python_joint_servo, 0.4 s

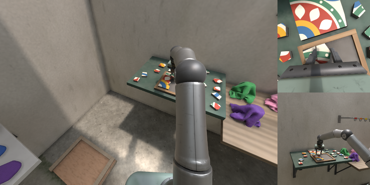R joints -2 45 -10 65 -7 52 38, 754 -94 50, 31 -24 -92, -62 -79 0, 48. Torso joints 365. Camera 14 154 560, 72 4 -70, 5 -100 0
arm.servo_j([-0.029, 0.786, -0.171, 1.128, -0.128, 0.902, 0.658])
arm.gripper.move(0.048)
torso.move(0.365)

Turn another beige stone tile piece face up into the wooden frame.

arm.servo_j([-0.035, 0.796, -0.172, 1.125, -0.128, 0.896, 0.666])
arm.gripper.move(0.042)
